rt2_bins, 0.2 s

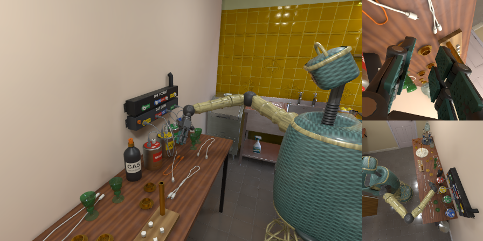R 771 -122 220, -9 70 -71, -70 47 55, 30. Base. Camera 256 916 804, 42 -84 -35, -89 -45 1

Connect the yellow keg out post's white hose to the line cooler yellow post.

0 128 149 106 132 92 178 187 128 128 128
